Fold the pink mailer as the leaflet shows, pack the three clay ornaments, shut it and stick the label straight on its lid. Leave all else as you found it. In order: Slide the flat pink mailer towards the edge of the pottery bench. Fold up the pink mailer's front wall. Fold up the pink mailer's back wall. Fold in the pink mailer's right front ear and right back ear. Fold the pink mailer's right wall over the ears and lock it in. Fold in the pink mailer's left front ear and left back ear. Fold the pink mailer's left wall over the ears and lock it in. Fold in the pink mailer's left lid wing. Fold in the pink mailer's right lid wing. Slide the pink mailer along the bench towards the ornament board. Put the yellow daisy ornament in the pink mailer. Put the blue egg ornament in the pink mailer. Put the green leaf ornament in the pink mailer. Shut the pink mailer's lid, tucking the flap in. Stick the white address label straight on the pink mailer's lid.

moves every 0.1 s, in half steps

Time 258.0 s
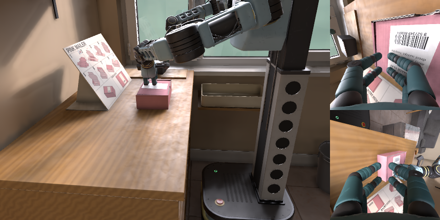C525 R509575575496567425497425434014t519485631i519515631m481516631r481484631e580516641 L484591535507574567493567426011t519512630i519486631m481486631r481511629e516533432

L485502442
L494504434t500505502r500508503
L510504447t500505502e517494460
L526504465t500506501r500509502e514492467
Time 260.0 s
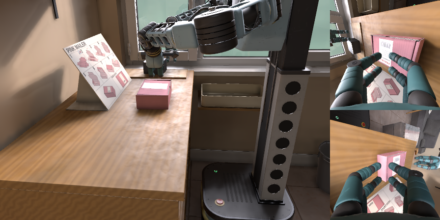C525 R509575574496566425496425434014t519485631i519515631m481516631r481484631e580516641 L492571502506574567493567426014t519515631i519485631m481485631r481516631e533521403

L487476411
hold
hold
hold
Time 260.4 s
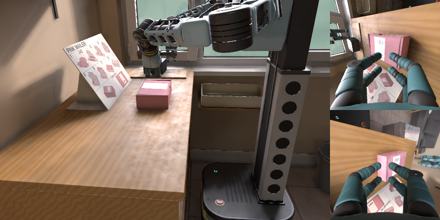C525 R509575574496567425496425434014t519485631i519515631m481516631r481484631e580516641 L490569491506574567493567426014t519515631i519485631m481485631r481515631e539519399

hold
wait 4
R504498499
hold
hold
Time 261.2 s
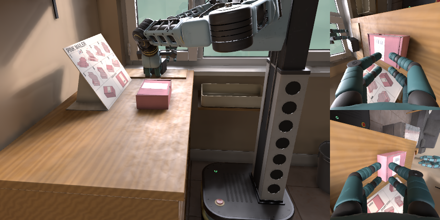C525 R509575574496567425496425434014t519485631i519515631m481516631r481484631e580516641 L490569491506574567493567426014t519515631i519485631m481485631r481515631e539519399

hold
hold
R505488503t500488500i500512500m500512500r500488500 L496496489t500511500i500488500m500488500r500512500
R507478507t500485500i500515500m500515500r500485500 L492492477t500515500i500484500m500484500r500516500
R510468510 L488488468
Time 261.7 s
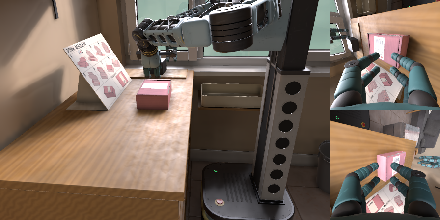C525 R509574575496567425496425434031t519476631i519523631m481523631r481477632e581516641 L490568490506574567493567426030t519523631i519478631m481478632r481523631e539519398

R510464510 L487486466
R510464510 L487486464
R510464510 L487488464
R510464510 L487488464
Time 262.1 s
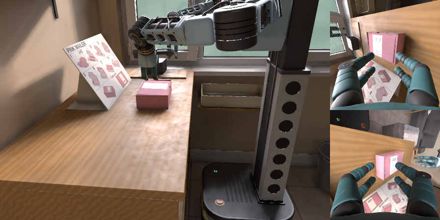C525 R511568577496567426496425433044t519470631i519530631m481530631r481470631e584514641 L487566484506574567493567426045t519530631i519470631m481469631r481531631e541518397

R510464510 L487488466
R509474506 L491490475
hold
R504494501
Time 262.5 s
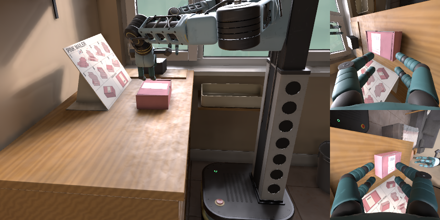C525 R512564578496567426496425433044t519470631i519530631m481531631r481470631e586513641 L486565480506574567493567426045t519530631i519469631m481469631r481531631e542518396

hold
hold
hold
hold
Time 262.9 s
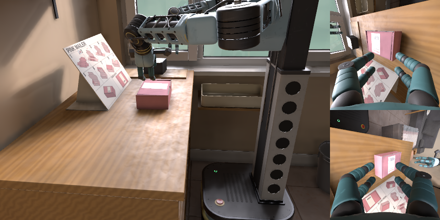C525 R512564578496567425496425433044t519470631i519530631m481531631r481469631e586513641 L485565480506574567493567426045t519530631i519469631m481469631r481531631e542518396

hold
hold
hold
hold
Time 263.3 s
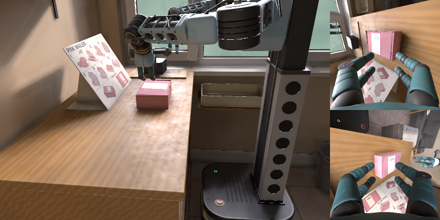C525 R512564578496567425496425433044t519470631i519530631m481531631r481469631e586513641 L485565480506574567493567426045t519530631i519469631m481469631r481531631e542518396

done
